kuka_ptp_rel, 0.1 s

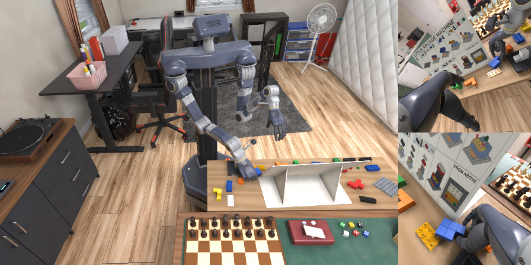R joints -43 36 26 65 -2 -68 15, 538 98 23, -22 30 -93, 97 19 -17, 19, tips 15 23 125, 15 70 125, 6 43 75, -10 41 66, -21 39 60. L joints 2 11 24 132 12 -108 -20, 380 279 162, 0 0 -100, -100 0 0, 96, tips 15 12 123, 21 -106 124, 4 -106 125, -13 -107 122, -28 -104 102. Torso joints 560. Base. Camera 1274 -323 1021, -76 14 -64, 23 97 -5

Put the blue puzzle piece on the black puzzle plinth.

R: GRIP(10.6)
